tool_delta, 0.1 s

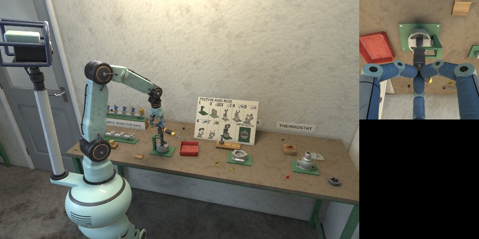R -153 782 1335, 4 99 13, -70 -7 71, 8, tips 0 -12 132, 11 5 132, -10 5 132. Base. Camera 996, -2 49 87, 100 3 0

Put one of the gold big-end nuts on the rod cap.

R500501503501500500492t500504498i494496496m506497496 B500500500
